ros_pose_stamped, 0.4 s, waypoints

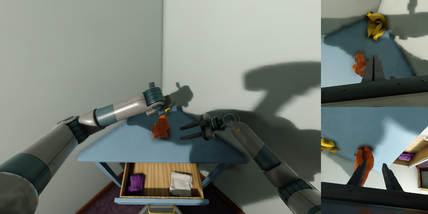R 534 -127 913, 8 79 -61, -100 6 -5, 49. L 621 -11 993, 44 -13 -89, 31 -91 29, 2. Base. Head 0 49. Camera 134 -2 1596, 66 0 -75, 0 -100 0
right_pose: {position: {x: 0.5338, y: -0.1269, z: 0.9129}, orientation: {x: -0.624, y: 0.645, z: 0.284, w: 0.336}}
right_gripper: {position: 0.0495}
left_pose: {position: {x: 0.6214, y: -0.0112, z: 0.9935}, orientation: {x: 0.953, y: 0.186, z: 0.211, w: 0.110}}
left_gripper: {position: 0.0018}
base: {forward: 0.0000, left: 0.0000, turn_left: 0.000}
head: {pan: 0.000, tilt: 0.848}

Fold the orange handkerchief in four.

right_pose: {position: {x: 0.5336, y: -0.1268, z: 0.9128}, orientation: {x: -0.625, y: 0.645, z: 0.284, w: 0.336}}
left_pose: {position: {x: 0.5861, y: -0.0075, z: 0.9788}, orientation: {x: 0.955, y: 0.185, z: 0.208, w: 0.103}}
left_gripper: {position: 0.0016}
base: {forward: 0.0001, left: 0.0000, turn_left: 0.000}
